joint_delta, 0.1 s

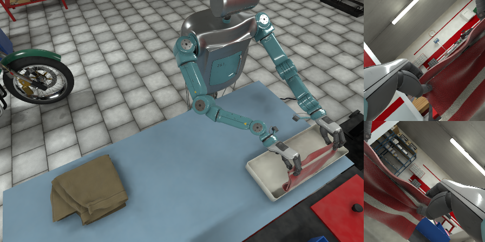R joints 63 8 -41 59 -15 -31 51, 790 -106 168, 69 6 -72, 72 7 69, 4, tips 16 37 124, 23 56 127, 4 56 126. L joints 63 13 -43 63 -13 -32 54, 787 132 167, 69 -5 -72, -72 6 -69, 0, tips 18 -40 124, 21 -57 126, 4 -54 124. Torso joints 271. Base. Camera 865 -647 956, -53 26 -81, 46 89 -2

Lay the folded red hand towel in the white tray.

R496502501507497498501497t502528488i496477490m500489494 L499503499507507494497501t500473487i498522490m501505497 B500500500
